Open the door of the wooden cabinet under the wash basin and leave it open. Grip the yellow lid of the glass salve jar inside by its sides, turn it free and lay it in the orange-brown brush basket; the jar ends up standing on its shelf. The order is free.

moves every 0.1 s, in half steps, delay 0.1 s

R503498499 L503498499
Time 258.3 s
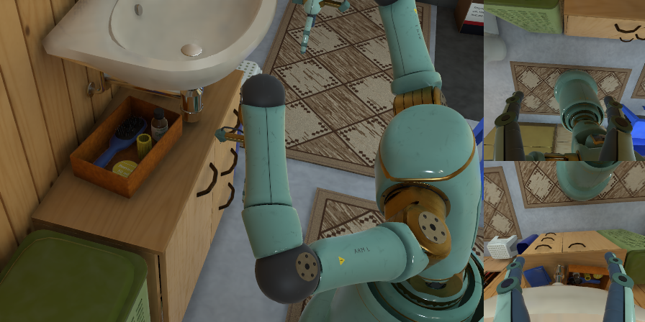C545 R543656495500600500474500403083t500451596i500549597e589644525 L516674414500600500526500597083t500550596i500451597e527660359

R500504500 L500504500
R500516500e493518502 L500516500e495518502
R500524500e491526501 L500524500e493528502
R503516499e494522500 L503516499e495522502
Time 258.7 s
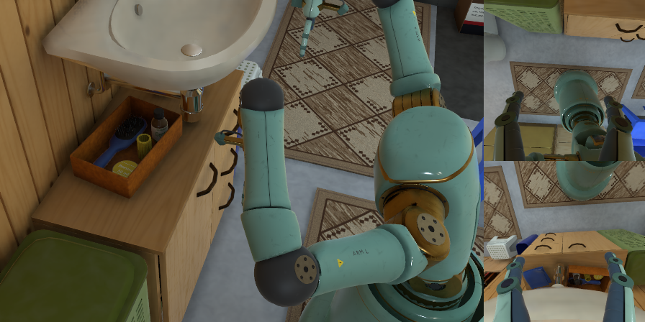C545 R542660495500600500474500403083t500450596i500549597e588647526 L516677414500600500526500597083t500550596i500451597e526663359

Re498506499
R505498498
hold
hold
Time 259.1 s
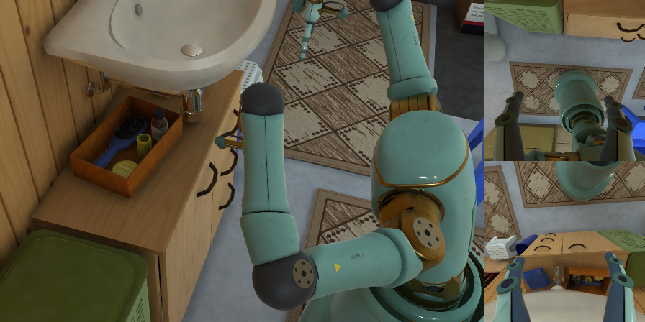C545 R543660494500600500474500403083t500450596i500549597e589648526 L516678414500600500526500597083t500550596i500451597e526664359

hold
R496520505494514504500t500504500i500497500e496524516 L500520511505514509500t500493500i500510500
R490544509486532509500t500512503i500481504e497548531 L499546525508530518500t500488500i500512500e495518496
R486564514480546514500t500502500i500497500e510558536 L495566539509544525500t500488500i500511500
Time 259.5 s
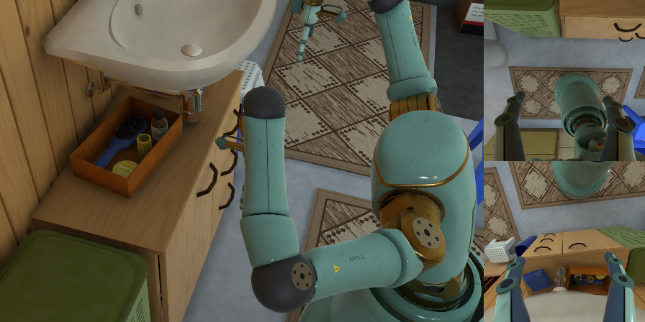C545 R542664495498600497467496406083t500452597i500547597e588650527 L516681416496600502533499594080t500546597i500455597e526665359

R485574516475556514500t500513502i500480502e524564537 L493578546511552532500t500490499i500510499
R487578516473562513500t500526499i500462494e527572536 L490582552510558536500t500493500i500511500
R487576516472562511500t500504500i500494500e533566530 L489582556505560536500t500495500i500511500
R492572516470562510500t500488497i500517497 L488582558502560537500t500495500i500505500
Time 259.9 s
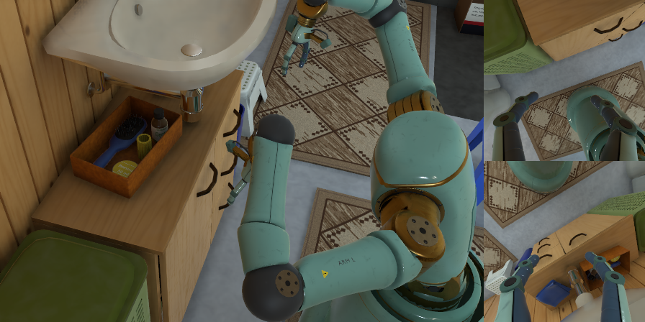C545 R538680498483597482432475431037t500472599i500520599e593664535 L513698427475596515567506574054t500534596i500469597e524672359

R495566513468564509500 L486578559502560539500t500495500i500505500
R498562510467562507500 L487574561499558540500t500493500
R501558509466562506500 L488574564498556542500t500499500i500509499
R503552510463562502500t500499500 L486572568496552543500t500485497i500528490e481542542
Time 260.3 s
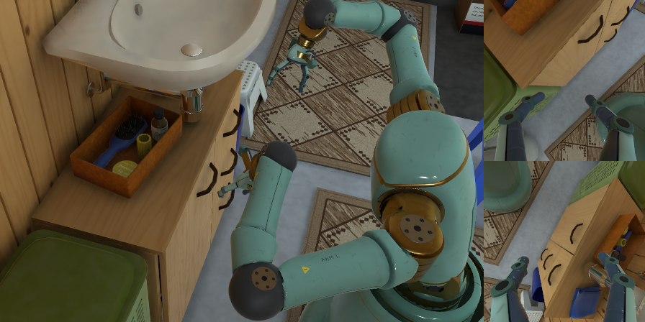C545 R537695501466590471412459477078t500455596i500543597e603676539 L510716441458586530588530538042t500527597i500474597e519682365

R503550508461560502500 L490570569495546545500t500499500i500503500e483542554
R503548508459558501500 L494570571494540547500t500499500i500494501e485544561
R503546508457558500500 L498570570494536547500
R503546508455556500500 L502570572494528547500
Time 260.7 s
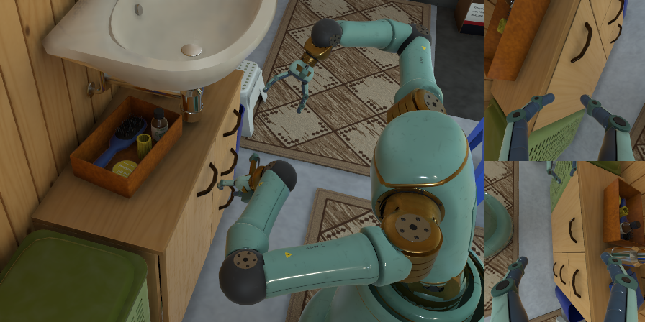C545 R537706503450579464414460531080t500454596i500545597e615685539 L508732457444570543580560506031t500524596i500481596e515691376

R502546505453554499500 L506568571494520547500
R500546506451552498500 L511568571494512549500e510558594
R500544506451550498500 L513566570494504547500e521556601
R500536504460540497500e521518491 L514554557494500538500e527550586
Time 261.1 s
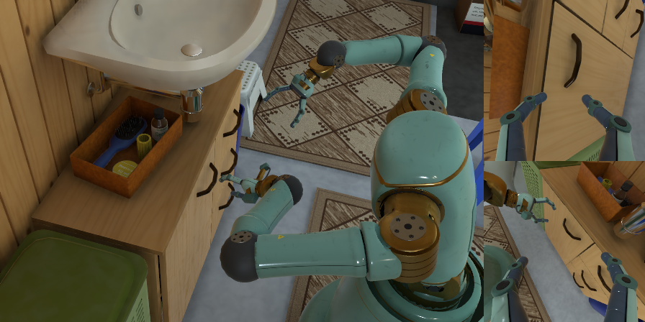C545 R536717505434564461439484578080t500454596i500545597e626692536 L509749475426547548550586493038t500525596i500476597e517707400

R499526504470528499500 L513538539495496528500e526538564
R499516502480520501500 L508524524497496518500
R502512501487512499500 L505514515499496513500
R501504498494506500500 L502506505500498506500
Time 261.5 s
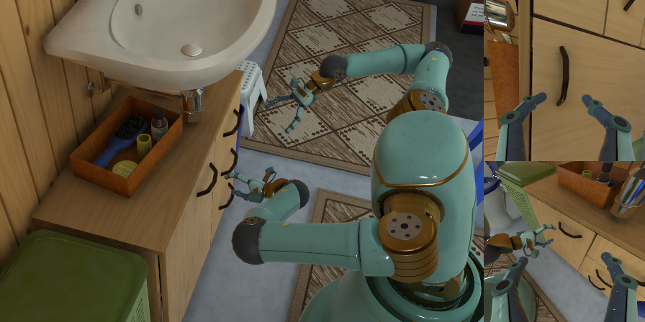C545 R536722506428558462452498588080t500454596i500545597e629694535 L511755481418536545536593491038t500525596i500476597e521713409

R501500498498502499500 L500500500
R501498498
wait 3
R501496496
L501496496
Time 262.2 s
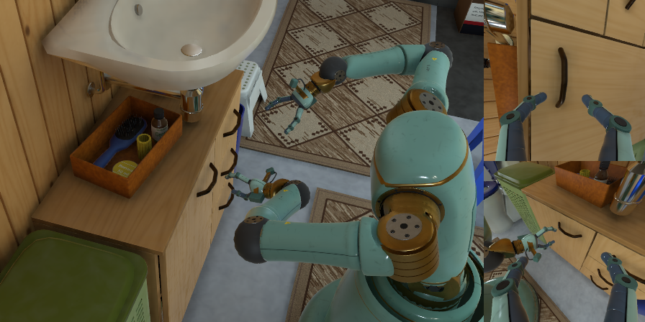C545 R536722506428558462453500588080t500454596i500545597e629694535 L511755482418535544535593491038t500525596i500476597e522714411

hold
hold
hold
L478510513t500495500i500505500
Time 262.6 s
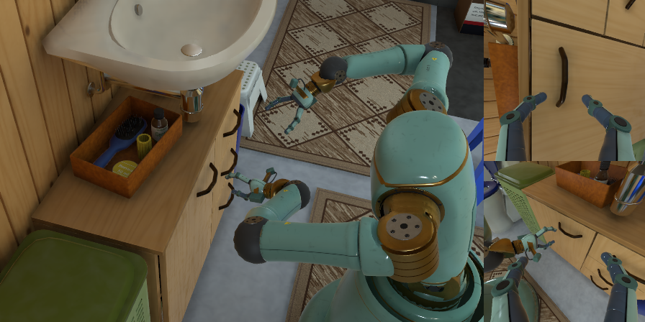C545 R536722506428558462453500588080t500454596i500545597e629694535 L511755481418535544535593491038t500525596i500476597e522714410

L454520525
L453520527t500495500i500505500e510502519
L461516523t500495500i500505500e509500521
L473512515t500495500i500505500
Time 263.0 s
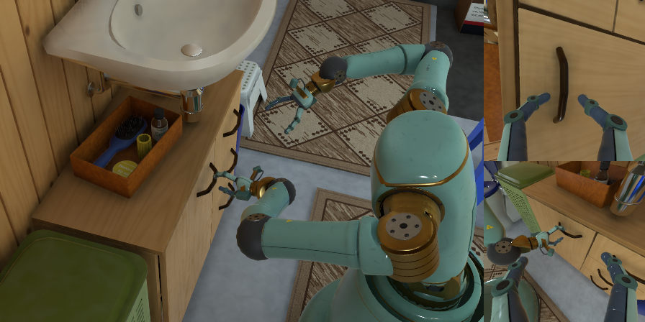C545 R536722506428558462453500588080t500454596i500545597e629694535 L502759486418535544535593491029t500520596i500480597e523714413

L484510507t500495500i500505500
L495506502t500495500i500505500
L500504500t500495500i500505500
L502502501t500495500i500505500
